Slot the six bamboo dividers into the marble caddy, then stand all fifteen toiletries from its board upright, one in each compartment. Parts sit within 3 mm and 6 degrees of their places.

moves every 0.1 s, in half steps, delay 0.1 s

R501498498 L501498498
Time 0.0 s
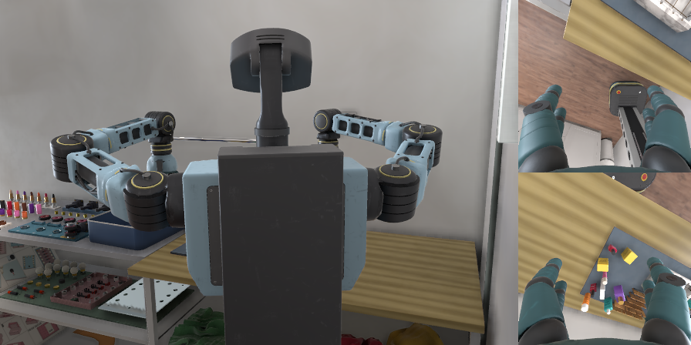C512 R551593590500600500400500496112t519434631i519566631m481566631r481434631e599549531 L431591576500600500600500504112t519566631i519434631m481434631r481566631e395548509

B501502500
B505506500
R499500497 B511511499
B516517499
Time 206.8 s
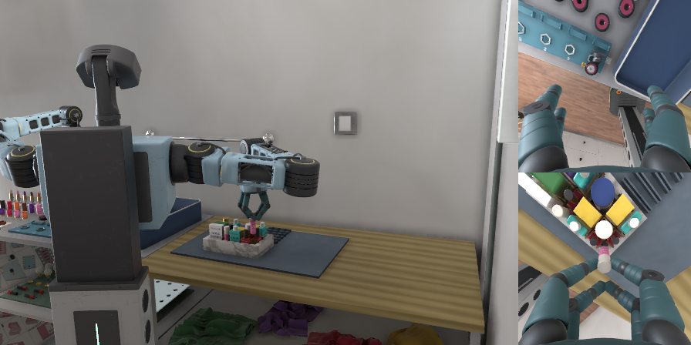C512 R495617615500600500595500530012t519486630i519514630m481506629r481495629e527570546 L330591671500600500600500500112t519566631i519434631m481434631r481566631e292547606

hold
hold
R499500497
hold
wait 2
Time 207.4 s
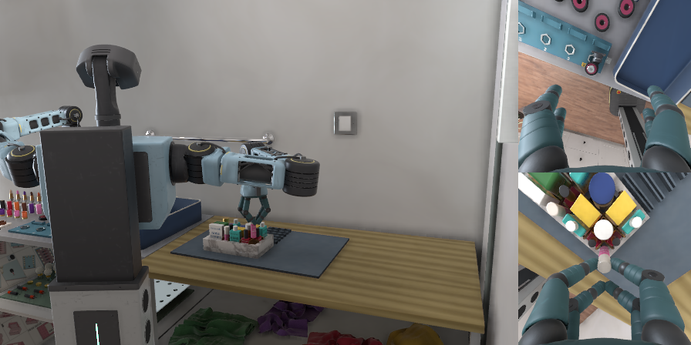C512 R495620615500600500595500530012t519486630i519514630m481506629r481495629e527570545 L330591671500600500600500500112t519566631i519434631m481434631r481566631e292547606

R500506500
R500514500500502500500
R500520500
R501522498
R499526497
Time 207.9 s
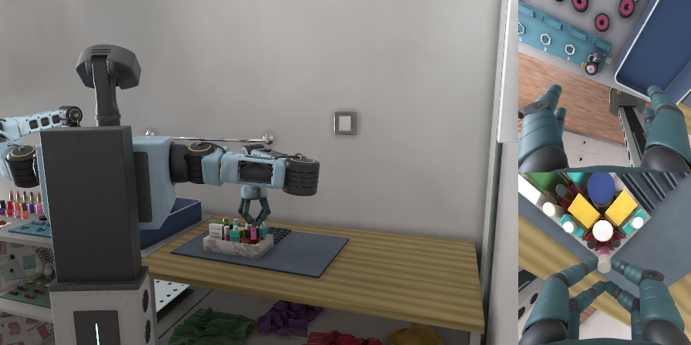C512 R495622615500600500596500529012t519486630i519514630m481506629r481495629e527569545 L330591671500600500600500500112t519566631i519434631m481434631r481566631e292547606

R499532497e500506500
R499536497
R501536498
R501528498
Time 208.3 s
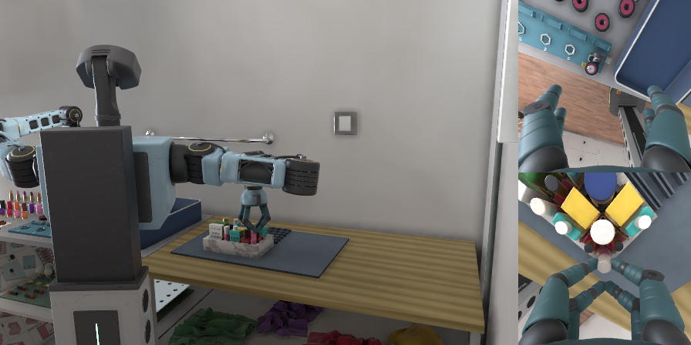C512 R495629615500600500596500529012t519486630i519514630m481506629r481495629e527570545 L330591671500600500600500500112t519566631i519434631m481434631r481566631e292547606

R499518497
R499508497
hold
hold
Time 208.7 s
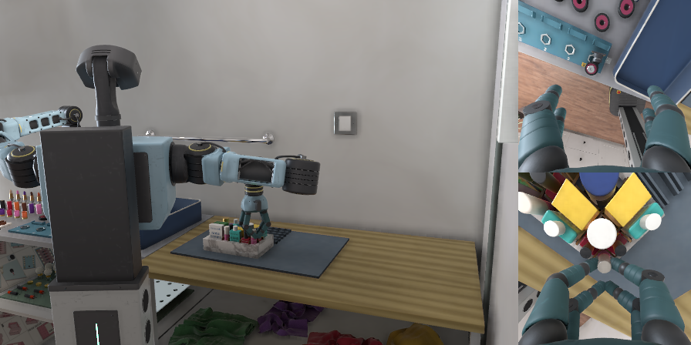C512 R495632615500600500596500529012t519486630i519514630m481506629r481495629e527570545 L330591671500600500600500500112t519566631i519434631m481434631r481566631e292547606

hold
Rt500505498i500492497m500494497r500506497
Rt500501500i500501500m500501500r500501500
R499496497t500498500i500502500m500502500r500498500
Rt500496500i500504500m500504500r500496500
Rt500494500i500505500m500508501r500489501
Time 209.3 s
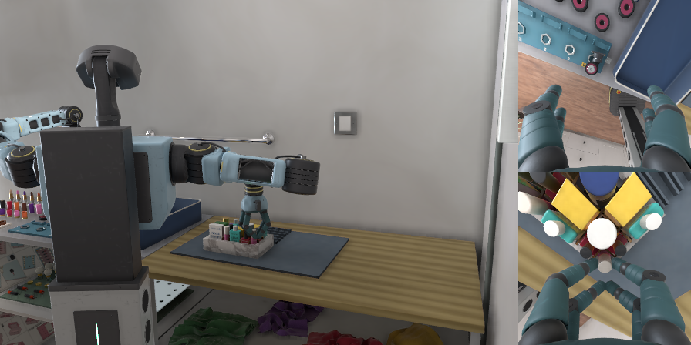C512 R495632615500600500596500529016t519484631i519517631m481509629r481493629e527570545 L330591671500600500600500500112t519566631i519434631m481434631r481566631e292547606

Rm500509501r500489501
R500494500t500498500i500502500m500508501r500490501
R500488500m500505501r500494501
R501476498m500503501
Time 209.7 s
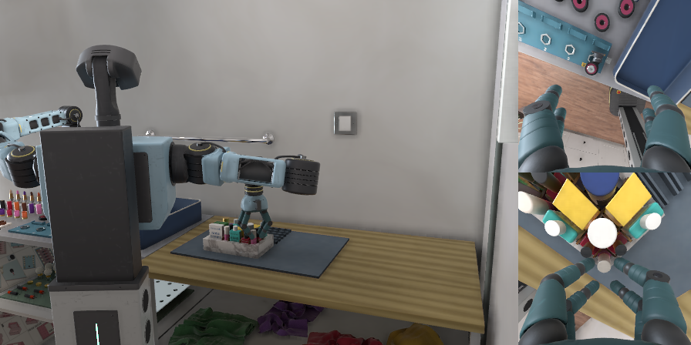C512 R495631615500600500596500529025t519479631i519521631m481518630r481482630e527570545 L330591671500600500600500500112t519566631i519434631m481434631r481566631e292547606

R499466497
R496458500
R493454508t500494500i500506500m500508500r500493500
R487448518t500482500i500518500m500519500r500481500
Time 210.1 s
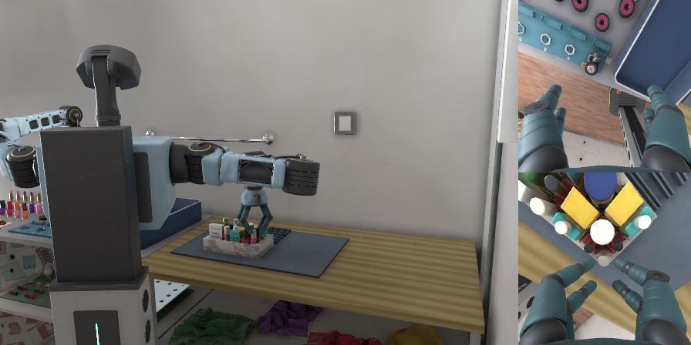C512 R495625615500600500596500529025t519479631i519521631m481520631r481480631e527569546 L330591671500600500600500500112t519566631i519434631m481434631r481566631e292547606

R479442526t500474500i500527500m500527500r500473500
R475436533
R471434536t500489500
R472438534
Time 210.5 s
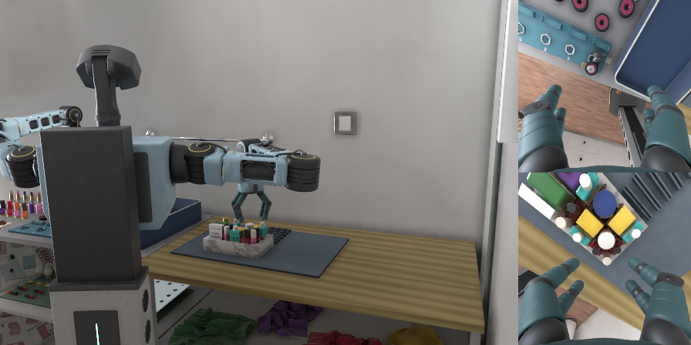C512 R492616619500600500596500529071t519456631i519543631m481542631r481458631e528567552 L330591671500600500600500500112t519566631i519434631m481434631r481566631e292547606

R473444533i500502500
R477452528
R481458523
R484466520
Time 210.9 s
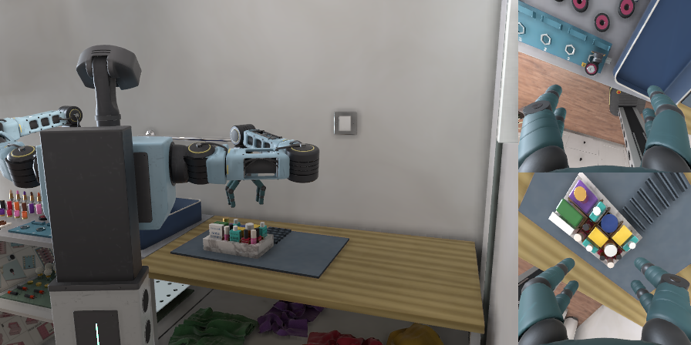C512 R487605626500600500596500529080t519452631i519548631m481547631r481452631e529562565 L330591671500600500600500500112t519566631i519434631m481434631r481566631e292547606

R488472515
R492480510
R494488504
R497494501
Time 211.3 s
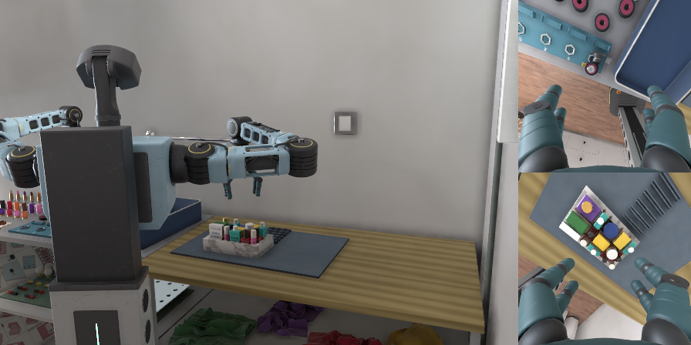C512 R485600629500600500596500529080t519452631i519548631m481547631r481452631e529561568 L330591671500600500600500500112t519566631i519434631m481434631r481566631e292547606

hold
hold
hold
hold
